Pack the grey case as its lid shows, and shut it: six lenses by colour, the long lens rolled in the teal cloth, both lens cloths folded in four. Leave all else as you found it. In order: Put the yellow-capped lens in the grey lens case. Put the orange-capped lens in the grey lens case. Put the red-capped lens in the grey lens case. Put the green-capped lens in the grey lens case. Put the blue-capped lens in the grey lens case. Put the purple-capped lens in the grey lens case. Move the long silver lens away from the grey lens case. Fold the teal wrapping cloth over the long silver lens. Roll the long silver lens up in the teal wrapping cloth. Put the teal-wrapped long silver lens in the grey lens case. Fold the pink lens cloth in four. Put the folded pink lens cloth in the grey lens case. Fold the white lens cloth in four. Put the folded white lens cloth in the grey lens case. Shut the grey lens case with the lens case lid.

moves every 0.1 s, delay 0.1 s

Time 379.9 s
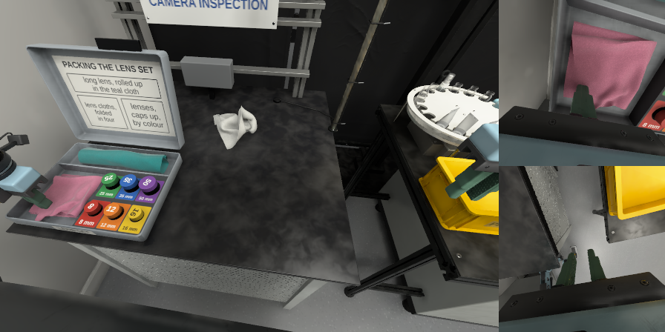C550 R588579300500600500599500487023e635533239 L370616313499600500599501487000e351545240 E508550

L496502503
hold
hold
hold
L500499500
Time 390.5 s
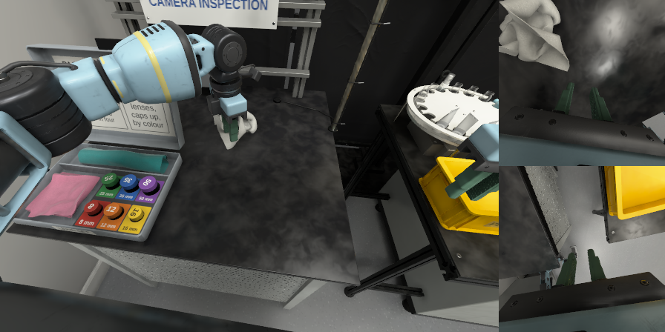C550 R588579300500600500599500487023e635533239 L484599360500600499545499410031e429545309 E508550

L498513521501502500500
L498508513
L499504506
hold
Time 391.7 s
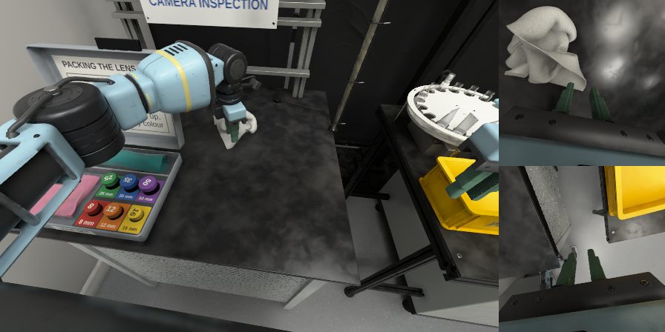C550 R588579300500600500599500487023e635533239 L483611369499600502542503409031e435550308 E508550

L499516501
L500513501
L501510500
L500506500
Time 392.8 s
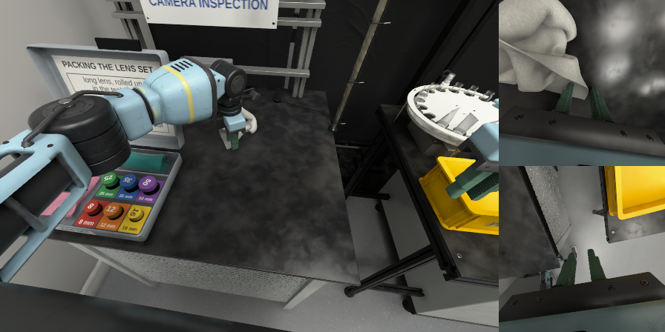C550 R588579300500600500599500487023e635533239 L483618370499600503541503409031e436554308 E508550

L500504500
L500504500
L500503500
L500504500
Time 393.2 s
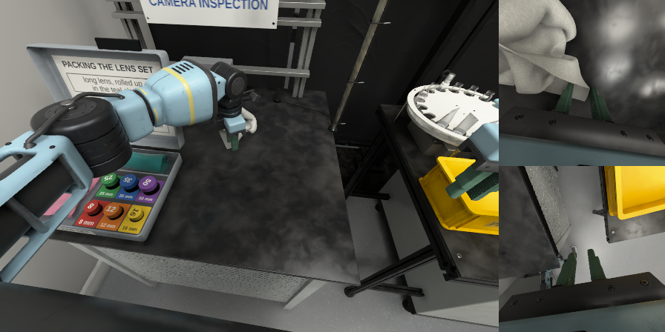C550 R588579300500600500599500487023e635533240 L483619370499600503541503409030e436554308 E508550

hold
L500504500500500500496
hold
L499504501500500500497
L499504502
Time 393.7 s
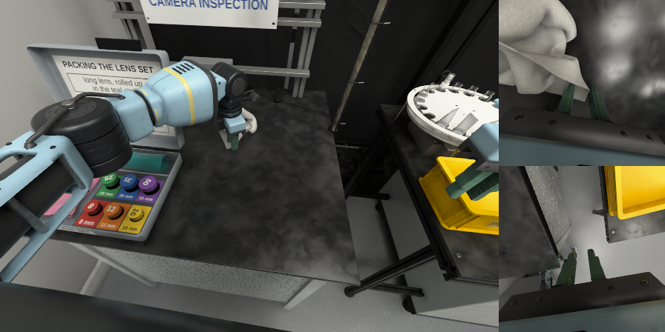C550 R588579300500600500599500487023e635533240 L483619370498600504541504409024e436554308 E508550

L499504502499500500497
L498504501
L498504501500500499497
L498504502
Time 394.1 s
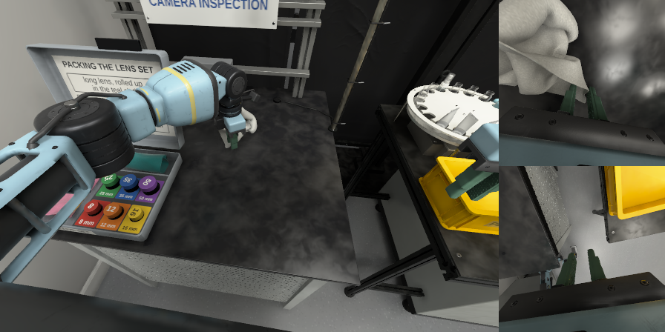C550 R588579300500600500599500487023e635533240 L482619371499600503541504409018e436554308 E508550

L498504502499500500497
hold
L499505501500500500497
L499504502
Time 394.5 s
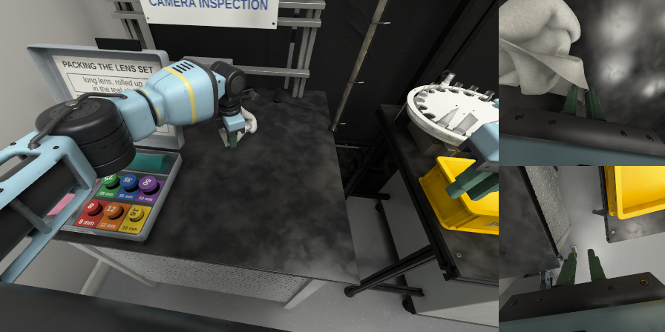C550 R588579300500600500599500487023e635533240 L482619372499600503541503409012e437554308 E508550

L498504502500500500497
hold
L499504501499500500497
L498504502
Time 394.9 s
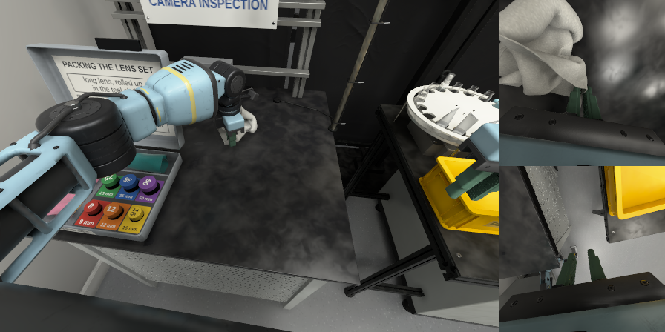C550 R588579300500600500599500487023e635533240 L482619372499600503541503409002e438554308 E508550

L499504502500500500504
L499504502
L499504502500500500495
hold
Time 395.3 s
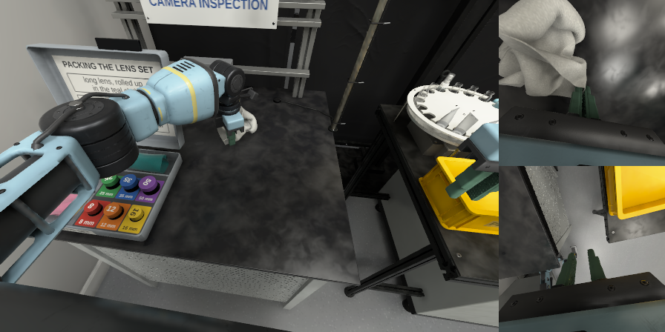C550 R588579300500600500599500487023e635533240 L481619373499600503541503409003e439554308 E508550

hold
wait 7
R499500500499502500503 L499500500
R498500501498505501500 L499494499499500500500
R496501501497508501500 L501483497499500499500
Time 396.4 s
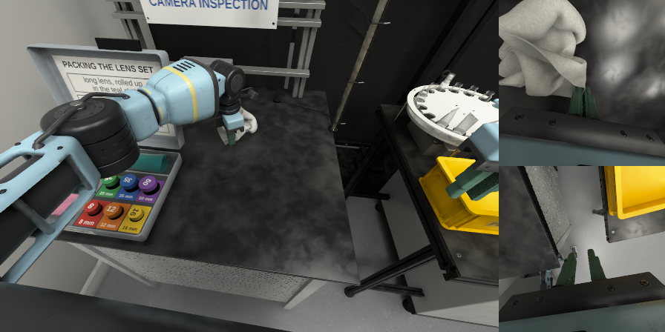C550 R588579300500600499599500485026e635533240 L481618373499600503541503409002e439554308 E508550

R495501500496511501500 L503474493499500499500
R494501500495514502500 L503473491499499501500
R494501500494515503500 L503477490500498503500
R494501500494515503500 L504477488500498504500
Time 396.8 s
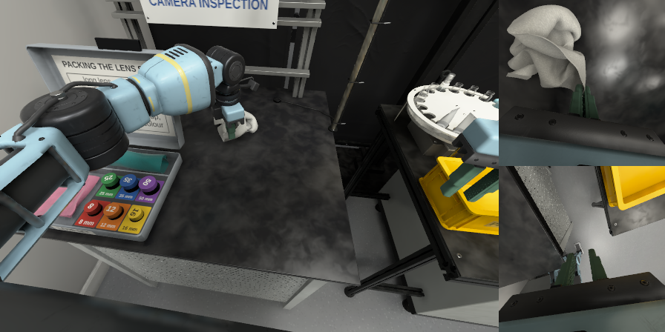C550 R586579300497600493595501467026e634533243 L482608370498600502542503409002e435549309 E508550

R494501500494515503500 L505476487500499504500
R493501500494515503500 L505474486501499503500
R493502501494516504500 L505474485501498503500e494483500
R491502501494516504500 L504475484500498504500
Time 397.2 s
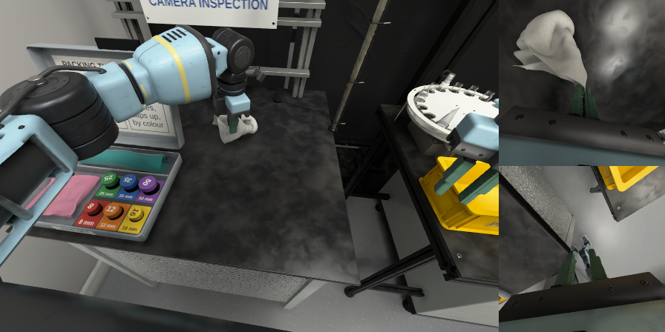C550 R583579300489598485585501447026e633533245 L484598364493600503544506410002e432543309 E508550

R491502500493515504500 L505475484500498504500
R490502500493514506500 L505475483500498505500
R490502501494514508500 L504475482500498507500
R490502500494513509500e501502498 L504476480499497507500e506492499
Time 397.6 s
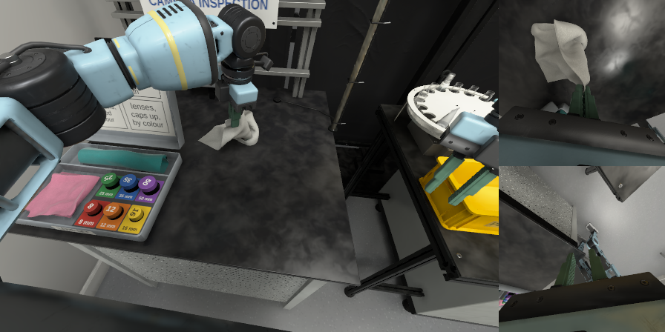C550 R579580300478595479570501429026e632535246 L486587357486599504546510412002e433537308 E508550

R489502500494513509500 L504476480499497507500e506479497
R488501500494513509500e502501498 L503476481499497508500e508468495
R488502500494512510500e502505496 L503474481500497507500e510466494
R488503501494512510500e503509496 L503477480499498507500e510470493
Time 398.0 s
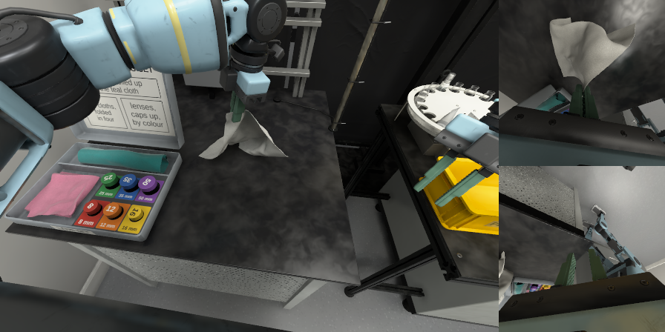C550 R574582301461589476555502416026e633536245 L488577349475597502549514414002e436526307 E508550

R488503500494513510500 L502477479499498507500e511470492
R488501501494513510500 L502475480499497507500e510467488
R487503500494513510500 L501477480499496506500e510468487
R486504501496512511500 L499479480498495505500e507473488
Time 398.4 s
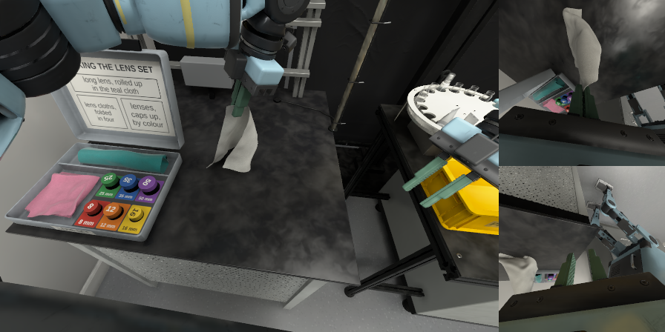C550 R569582301444580478537501407026e634539243 L489566340465594500550519416002e441512302 E508550

R486503501498512512500 L498480481497494503500e504478490
R486503501498512512500 L497480481496493502500e501483492
R486504500498512512500 L497480481496493502500
R486504501498511512500 L496481481497493502500
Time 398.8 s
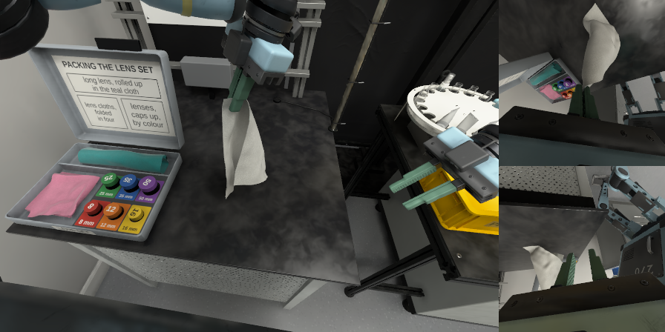C550 R563584301428568486520501402026e636543238 L488557332461592492557517420002e441504299 E508550

R486503501498511513500 L496481481497493502500
R485503501498512513500 L496481482496493503500
R485504501498512512500 L495481481496492503500e499489494
R481505501499510512500 L495478478496490503500e499481488
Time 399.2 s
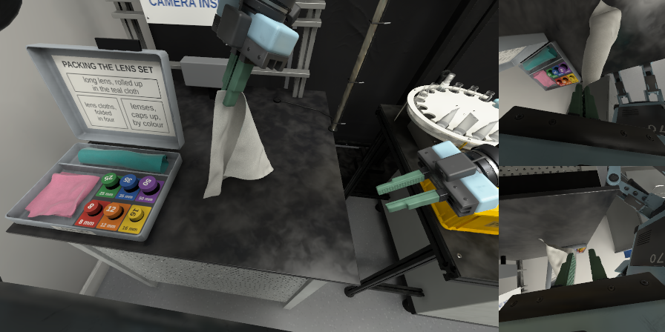C550 R556586301415553498502500400026e638547233 L487549323459590484565516425002e440500296 E508550

R476505500500508513500 L494476475495489504500e501474482
R476505500501507512500 L494477475495489504500e504472479
R480504501501506510500 L495480478495490503500e505475479
R485503501501504508500 L497486485496492502500e505483485
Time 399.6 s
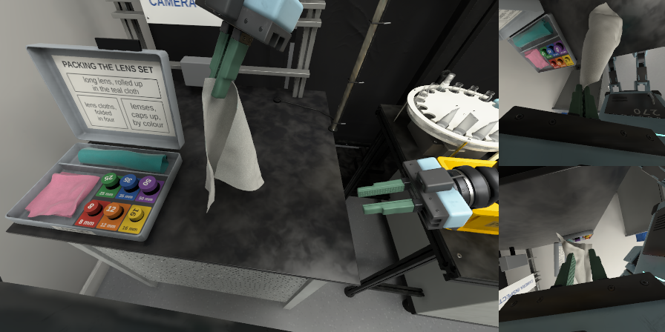C550 R547588301407537509491500400026e638551233 L484539313458586471575515436002e441489288 E508550

R491502501501503505500e499510499 L498491491498495502500e504489490
R496501500 L499496497499498501500e502495495
L500499499
hold
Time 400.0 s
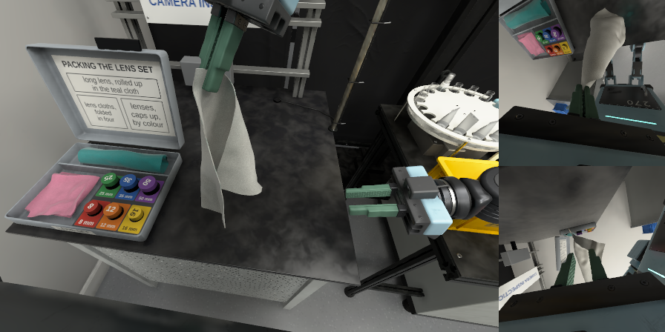C550 R543589301406531512487500401026e638554232 L483535310459585466578514440002e442486285 E508550

R500500501
hold
hold
hold
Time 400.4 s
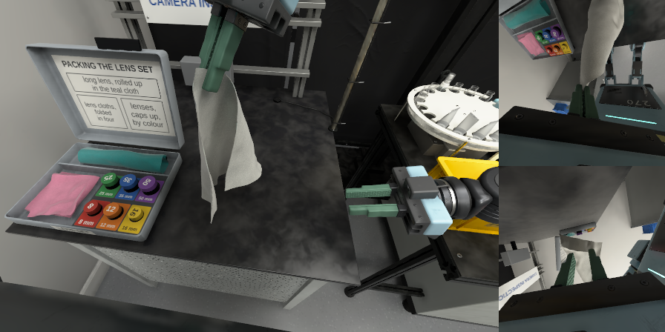C550 R543589302406531512487500401026e638554232 L483535310458585466578514440002e442486285 E508550

hold
hold
hold
hold
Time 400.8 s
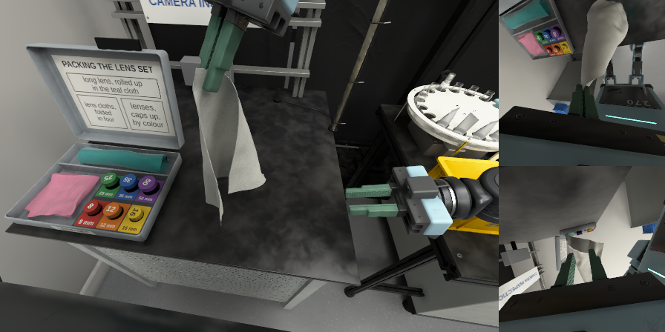C550 R543588302406531512487500401026e638554233 L483536310458585466578514440002e442486285 E508550

hold
hold
hold
hold
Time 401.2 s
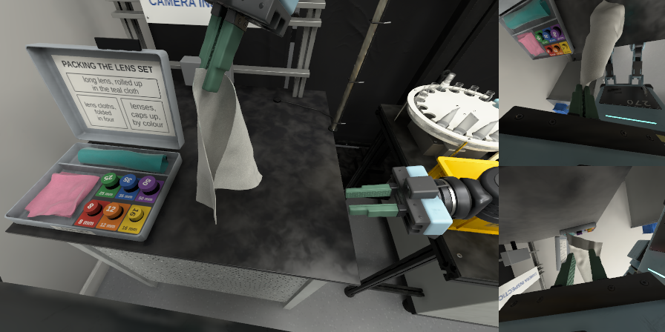C550 R543588302406531512487500401026e638554233 L483536310458585466578514440002e442486285 E508550

hold
hold
hold
hold
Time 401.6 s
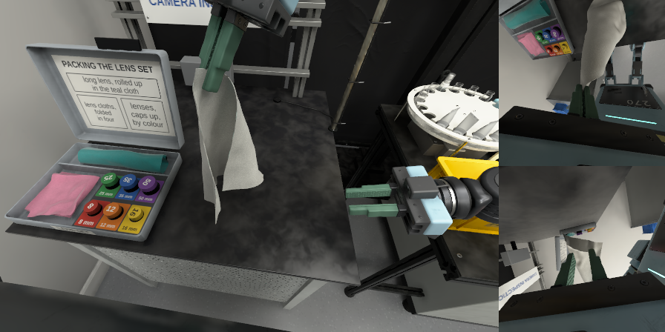C550 R543588302406531512487500401026e638554233 L483536310458585466578514440002e442486285 E508550

hold
hold
hold
hold
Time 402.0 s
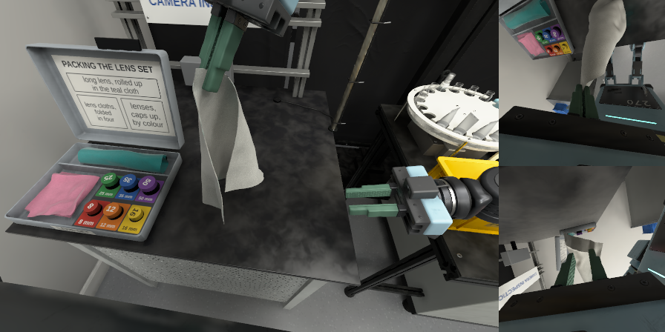C550 R543589302406531512487500401026e638554233 L483536310458585466578514440002e442486285 E508550

hold
hold
hold
hold
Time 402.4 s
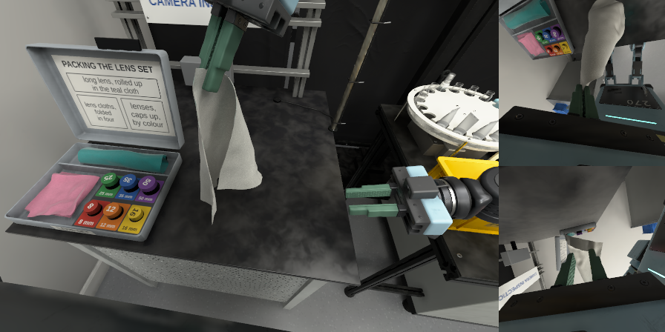C550 R543589302406531512487500401026e638554233 L483536310458585466578514440002e442486285 E508550

hold
hold
hold
hold
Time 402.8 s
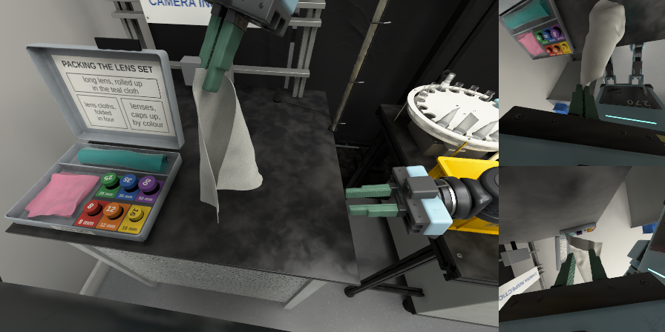C550 R543589302406531512487500401026e638554233 L483536310458585466578514440002e442486285 E508550

hold
hold
hold
hold
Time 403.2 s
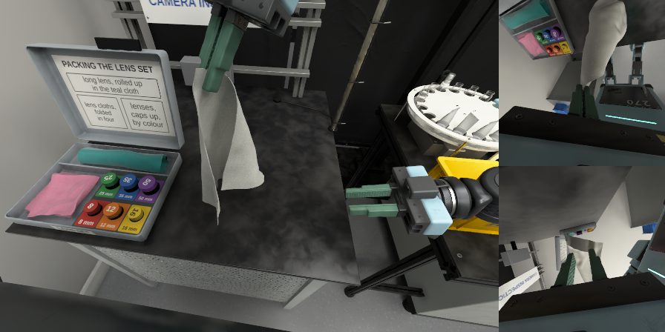C550 R543589302406531512487500401026e638554233 L483536310458585466578514440002e442486285 E508550

hold
hold
hold
hold
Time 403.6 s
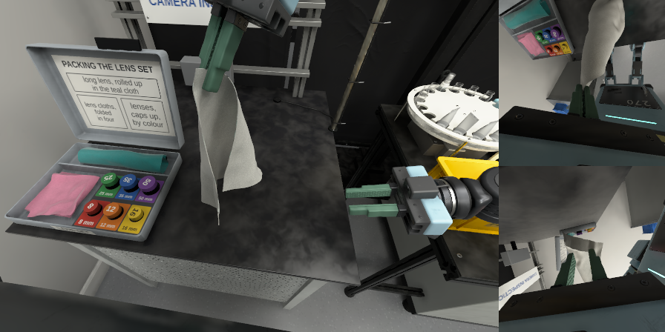C550 R543589302406531512487500401026e638554233 L483536310458585466578514440002e442486285 E508550

hold
hold
hold
hold
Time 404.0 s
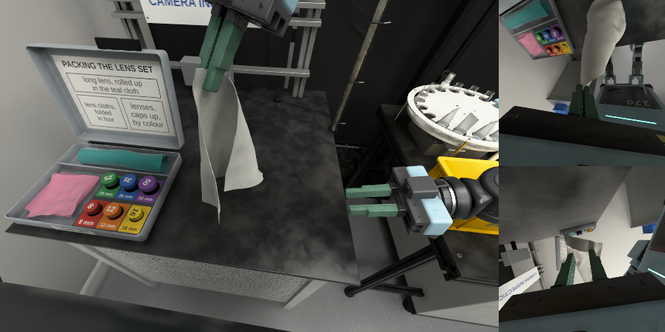C550 R543589302406531512487500401026e638554233 L483536310458585466578514440002e442486285 E508550

hold
hold
hold
hold
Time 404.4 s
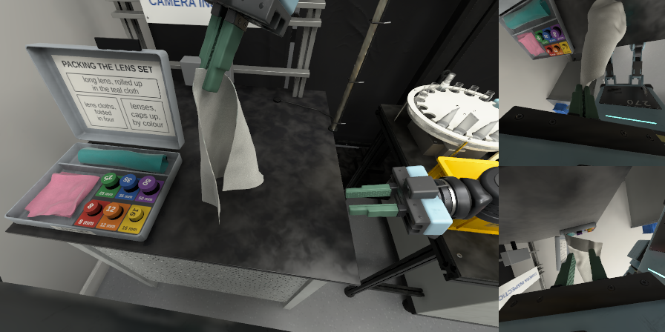C550 R543589302406531512487500401026e638554233 L483536310458585466578514440002e442486285 E508550

hold
hold
hold
hold
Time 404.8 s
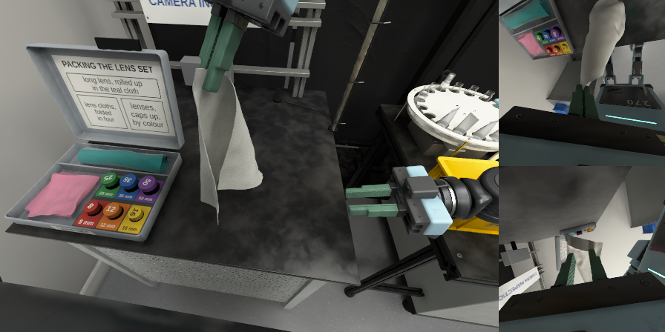C550 R543589302406531512487500401026e638554233 L483536310458585466578514440002e442486285 E508550

hold
L500500500500499500500
L500500500500498500500
L500500500500497500500
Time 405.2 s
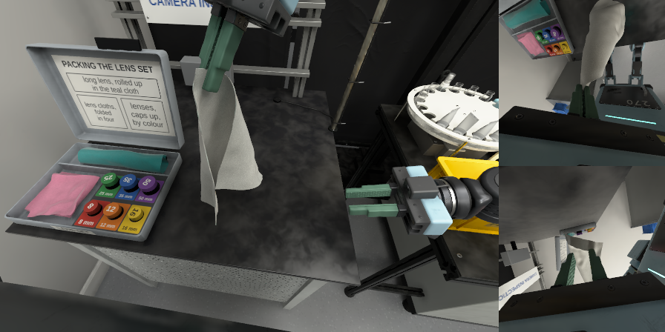C550 R543589302406531512487500401026e638554233 L483536310459585466579515441002e442486285 E508550

L501500500500493500500
L501500499500490500500
L501499499500488500500
L501499499500486500500e494504505
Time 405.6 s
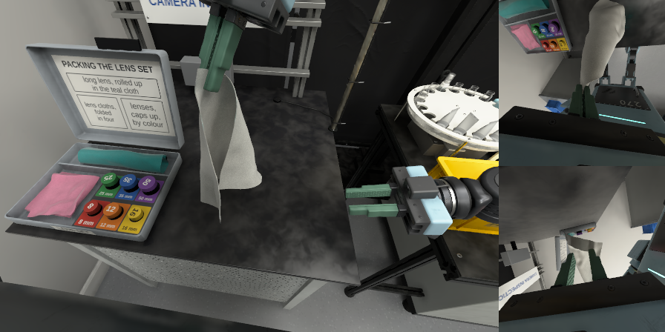C550 R543589302406531512487500401026e638554233 L484535309464584461586515452002e441486286 E508550

L501499500500485500500
L501499500500485500500e490507508
L501499500500485500500e488509509
L501500500500485500500e488509509
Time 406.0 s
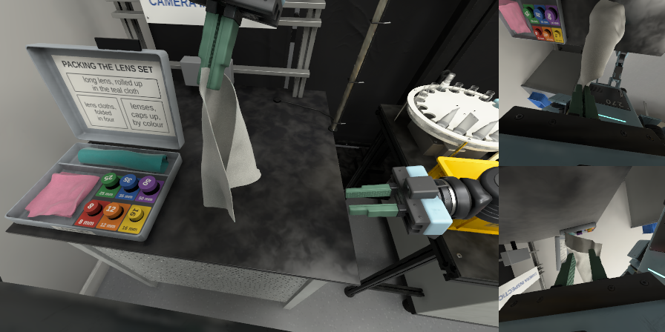C550 R543589302406531512487500401026e638554233 L484535309473585454595515472002e437489289 E508550

L502500499500485500500e489508507
L502499499500486500500e488508507
L502499499499486500500e488509507
L502500500500485500500e487508506
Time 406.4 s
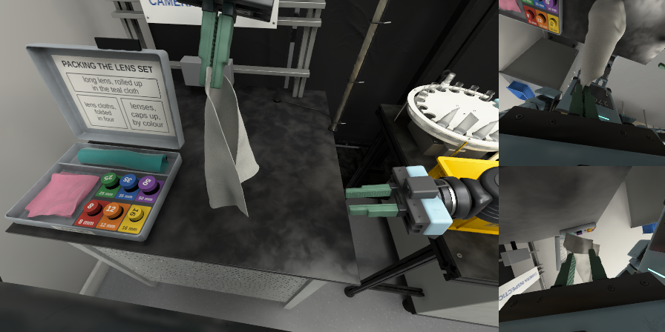C550 R543589302406531512487500401026e638554233 L485535309484584449599515493002e431493292 E508550

L502501500500485500500e487508506
L502499500500485500500e486508505
L502499499500485500500e486509505
L503500499500485500500e487509505
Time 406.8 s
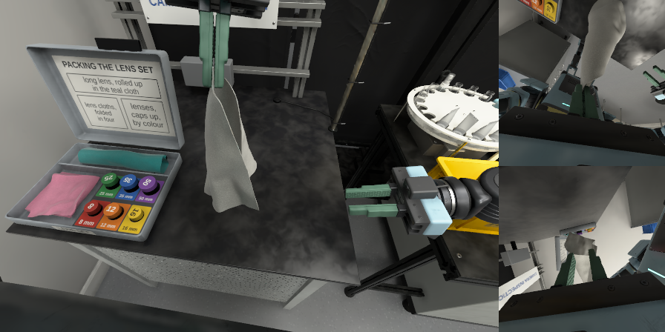C550 R543589302406531512487500401026e638554233 L486535309495584447598515515002e426496294 E508550

L503500500500485500500e486509504
L503500500500485499500e486509504
L503500500500486499500e486509503
L502500500500486500500e487508503
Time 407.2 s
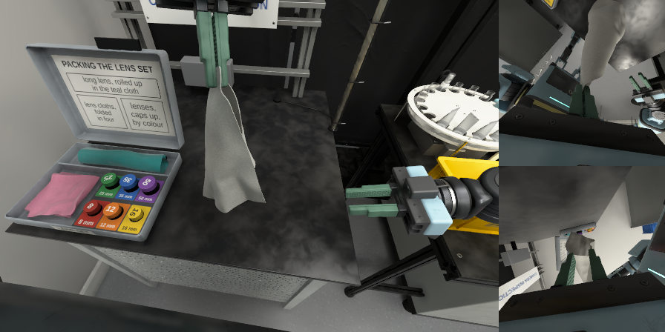C550 R543588302406531512487500401026e638554232 L487535309508584447592515536002e420500295 E508550

L502500500500486500500e486509503
L502500500500487500500e487510503
L502500500500490500500
L502500500500492500500e494506502
